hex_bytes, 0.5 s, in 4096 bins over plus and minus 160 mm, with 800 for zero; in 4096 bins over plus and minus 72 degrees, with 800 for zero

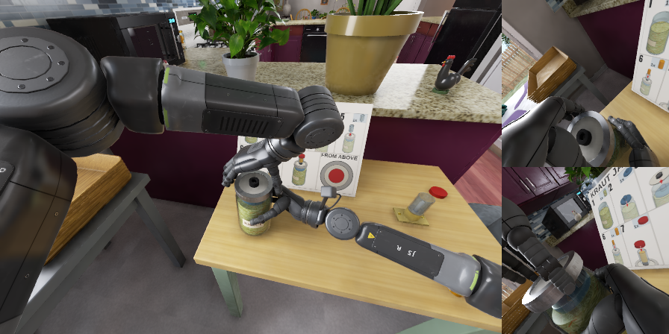R -11 407 323, -97 22 -12, -13 -2 99, 89, tips 13 -7 123, 18 100 126, 3 94 126, -13 96 122, -28 94 107. L -1 327 322, 0 100 2, 92 1 -40, 96, tips 15 12 123, 21 -106 124, 4 -106 125, -13 -107 122, -28 -104 103. Base. Camera 512, -2 65 76, 100 3 0

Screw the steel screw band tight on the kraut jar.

8008008008008008003A58008008008008008008008008008008008008008008008058007FA8018007FB3918017C281180081A80280186F8008018668017FD893842800800800
